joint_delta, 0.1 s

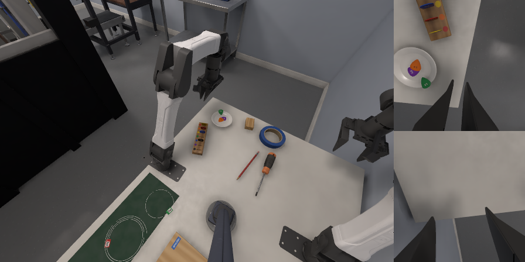R joints 0 24 74 81 89 1, 397 -297 127, 2 1 -100, 1 100 1, 75. L joints 3 25 74 84 93 -4, 386 292 125, -5 5 -100, 12 99 4, 18. Camera -98 37 635, 49 29 -82, 51 -86 0

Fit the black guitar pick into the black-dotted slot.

L530485527510517465500
